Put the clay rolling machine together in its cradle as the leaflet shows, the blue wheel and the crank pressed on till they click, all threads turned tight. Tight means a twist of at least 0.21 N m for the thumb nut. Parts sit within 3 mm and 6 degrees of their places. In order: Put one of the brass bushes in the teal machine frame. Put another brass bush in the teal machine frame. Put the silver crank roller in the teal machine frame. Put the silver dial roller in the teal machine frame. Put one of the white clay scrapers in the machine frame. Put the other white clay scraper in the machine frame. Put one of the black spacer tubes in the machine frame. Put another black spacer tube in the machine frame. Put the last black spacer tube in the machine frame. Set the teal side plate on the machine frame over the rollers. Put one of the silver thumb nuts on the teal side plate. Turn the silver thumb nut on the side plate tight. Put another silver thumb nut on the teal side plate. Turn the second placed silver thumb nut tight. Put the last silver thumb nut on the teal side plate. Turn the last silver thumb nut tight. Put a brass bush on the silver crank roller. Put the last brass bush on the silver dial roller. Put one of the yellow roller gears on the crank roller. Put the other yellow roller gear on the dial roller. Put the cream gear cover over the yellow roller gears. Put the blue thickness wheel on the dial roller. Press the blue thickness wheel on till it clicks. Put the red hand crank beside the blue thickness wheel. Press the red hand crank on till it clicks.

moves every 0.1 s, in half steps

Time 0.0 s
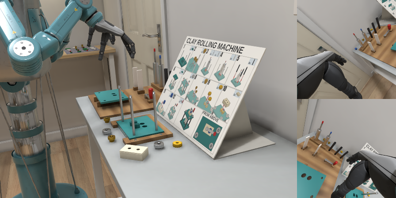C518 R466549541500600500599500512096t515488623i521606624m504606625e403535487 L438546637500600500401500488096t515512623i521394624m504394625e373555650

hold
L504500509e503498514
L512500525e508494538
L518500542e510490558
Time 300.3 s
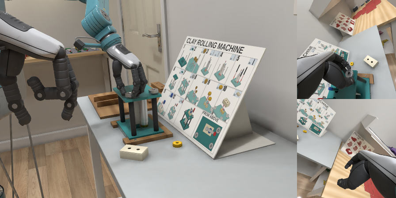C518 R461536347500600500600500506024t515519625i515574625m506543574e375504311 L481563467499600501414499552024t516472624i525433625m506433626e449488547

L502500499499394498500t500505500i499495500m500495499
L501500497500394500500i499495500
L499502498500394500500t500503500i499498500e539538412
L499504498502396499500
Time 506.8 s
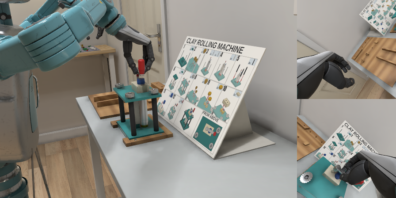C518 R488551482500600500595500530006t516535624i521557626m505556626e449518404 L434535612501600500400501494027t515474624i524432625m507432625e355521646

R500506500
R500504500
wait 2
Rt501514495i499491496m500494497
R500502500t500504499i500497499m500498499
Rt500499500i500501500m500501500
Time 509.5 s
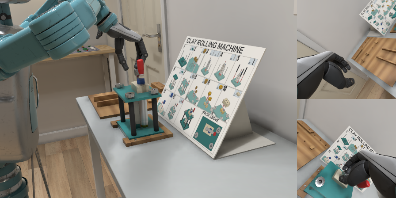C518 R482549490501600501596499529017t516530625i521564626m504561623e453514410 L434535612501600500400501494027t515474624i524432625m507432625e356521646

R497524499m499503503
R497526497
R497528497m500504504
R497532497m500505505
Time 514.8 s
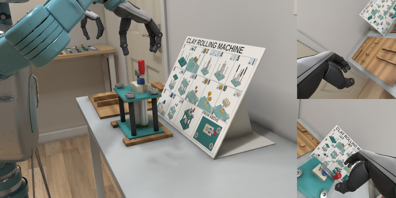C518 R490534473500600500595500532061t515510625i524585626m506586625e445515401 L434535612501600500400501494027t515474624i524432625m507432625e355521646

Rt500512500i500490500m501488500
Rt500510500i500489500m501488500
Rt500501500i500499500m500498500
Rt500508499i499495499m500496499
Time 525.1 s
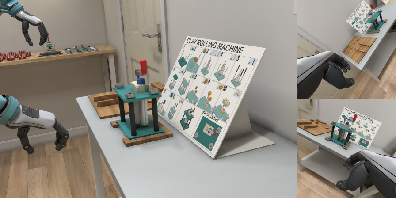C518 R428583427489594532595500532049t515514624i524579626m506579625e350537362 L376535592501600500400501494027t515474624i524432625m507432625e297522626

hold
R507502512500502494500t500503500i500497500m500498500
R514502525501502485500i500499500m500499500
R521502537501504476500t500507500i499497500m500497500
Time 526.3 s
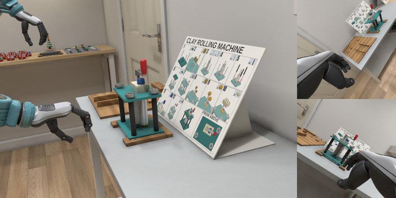C518 R444586453543584533583449523040t515519624i524574626m506574625e372535369 L375535592501600500400501494027t515474624i524432625m507432625e297522626

R534502560503506463500e585512553
R534504560503506463500e581526561
R534506560503506463500e578532569
R534506560503506463500e574532574
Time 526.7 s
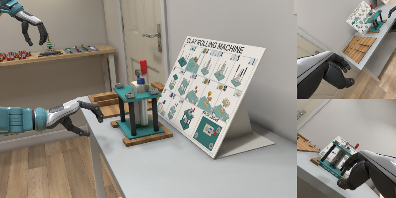C518 R452586466565569532567428518040t515519624i524574626m506574625e390539382 L375535592501600500400501494027t515474624i524432625m507432625e297522626

R534508560503506463500
R532508554502506465500
R528506549501506470500
R521504539502504478500
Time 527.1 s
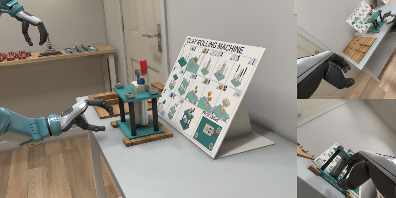C518 R460587478582549530547413514040t515519624i524574626m506574625e402547398 L375535592500600500400500494027t515474624i524432625m507432625e297522626

R515504528501502485500
R509502513501502491500
hold
hold
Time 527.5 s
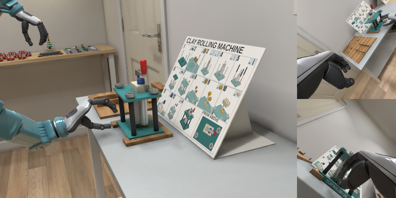C518 R462587481586542529540409513040t515519624i524574626m506574625e404551403 L375535592501600500400501494027t515474624i524432625m507432625e297522626

hold
R500500500
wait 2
R517500506
R532500511e510494520
R535500512
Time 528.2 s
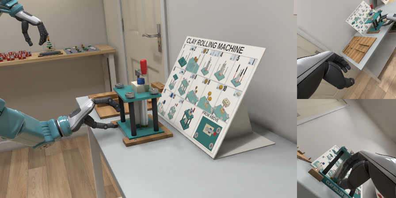C518 R465587482586542529540409513040t515519624i524574626m506574625e405550405 L375535592501600500400501494027t515474624i524432625m507432625e297522626

R530498512
R520500507
R512500504
R507500502
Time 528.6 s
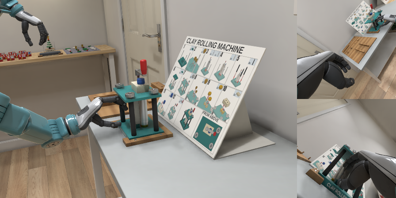C518 R470587484586542529540409513040t515519624i524574626m506574625e406550408 L375535592501600500400501494027t515474624i524432625m507432625e297522626

R505500502
R505500502
R508500503m500501500
R508500503
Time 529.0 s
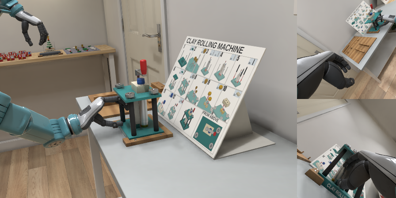C518 R472587485586542529540409513040t515519624i524574626m506574625e406550408 L375535592501600500400501494027t515474624i524432625m507432625e297522626

R505500502
R504498500
R504498500
R504498499
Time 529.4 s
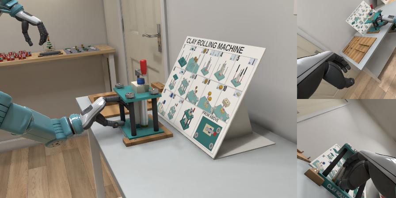C518 R473587485586542529540409513040t515519624i524574626m506574625e406550409 L375535592501600500400501494027t515474624i524432625m507432625e297522626

hold
R502500495
hold
R500500496
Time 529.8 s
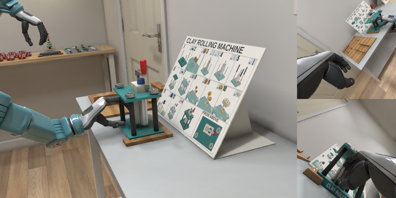C518 R473587485586542529540409513040t515519624i524574626m506574625e406550409 L375535592501600500400501494027t515474624i524432625m507432625e297522626

hold
Rm500502501
R500498500
hold
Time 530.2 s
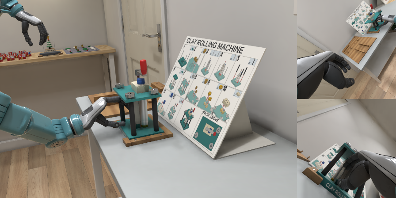C518 R473587484586542529540409513040t515519624i524574626m506575626e406550408 L375535592501600500400501494027t515474624i524432625m507432625e297522626

hold
Rt500505500i500494500m500494499
Rt500510500
Rt500506500i500494500m500494500
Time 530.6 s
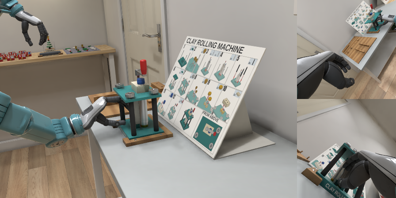C518 R473587484586542529540409513032t515523624i524570626m506571625e406550408 L375535592501600500400501494027t515474624i524432625m507432625e297522626

Rt500504500i500494500m500495500
R500502500t500501500i500498500m500498500
Rt500504499i499497499m500498499
Rt500501500i500499500m500498500
Rt500501500i500498500m500499500
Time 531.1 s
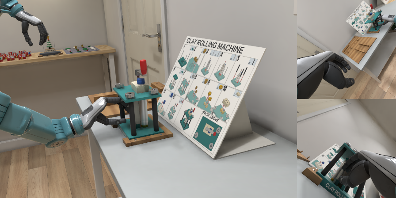C518 R473587484586542529540409513021t515528624i524565625m506566625e406550408 L375535592501600500400501494027t515474624i524432625m507432625e297522626

Rt500504499i500497499m500498499
Rt500501500i500500499m500499500
Rt500502500i500499500m500499500
Rt500505499i500498500m500498499
R497500499m500497499
R495500498t500498501i500502501m500501501
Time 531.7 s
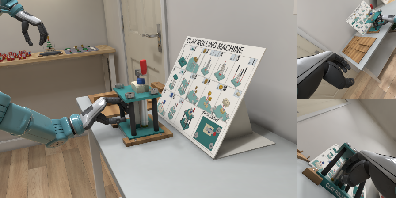C518 R473587484586542529540409513013t516534623i524561625m506563624e406550408 L375535592501600500400501494027t515474624i524432625m507432625e297522626

R492500497
R492500497
R492500497i500501500
R492500497
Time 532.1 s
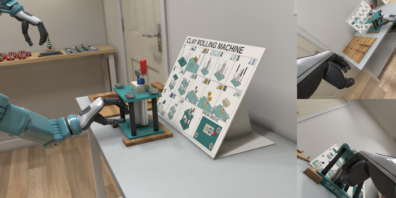C518 R471587484586542529540409513019t515530625i524564626m506564625e405550407 L375535592501600500400501494027t515474624i524432625m507432625e297522626

R492500497e502494499
R490500497
R483500494
R470500488
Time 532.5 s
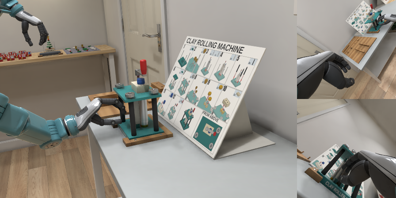C518 R470587483586542529540409513019t515530625i524564626m506564626e405549406 L375535592500600500400500494027t515474624i524432625m507432625e297522626

R453500484
R439500481e485500473
R439500481e486500475
R451498485499500498500e488502481
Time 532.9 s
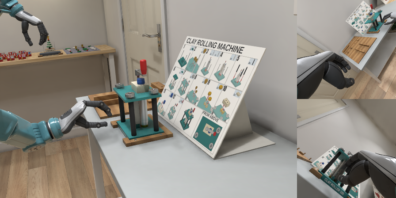C518 R457587479586542529540409513019t515530625i524564626m506564626e402550401 L375535592501600500400501494027t515474624i524432625m507432625e297522626

R468500489e493502488
hold
hold
hold
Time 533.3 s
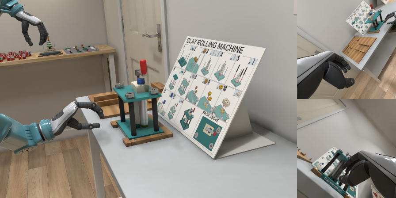C518 R453587477586542529540409513019t515530625i524564626m506564626e401550399 L375535592501600500400501494027t515474624i524432625m507432625e297522626

hold
hold
R483492496t500495500i500504500m500504500 Lt500506500i500494500m500494500
R466480490t500489500i500510500m500510500 Lt500511500i500488500m500489500
R452470482t500485500i500515500m500515500 Lt500513500i500487500m500488500
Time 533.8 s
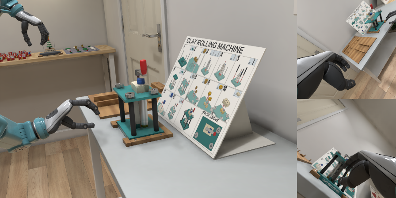C518 R448584476586542529540409513033t515523625i524571626m506571626e400549397 L375535592501600500400501494043t515482624i524424625m507424625e297522626

R445466480t500487500i500513500m500513500 Li500492500
R453470484
R466480490e492490486
R483490494
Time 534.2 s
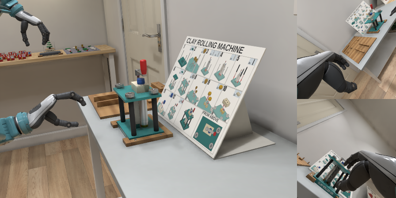C518 R439579473586542529540409513054t515512625i524581626m506582626e397548391 L375535592501600500400501494055t515488624i524419625m507419625e297522626

hold
R500500500
hold
hold
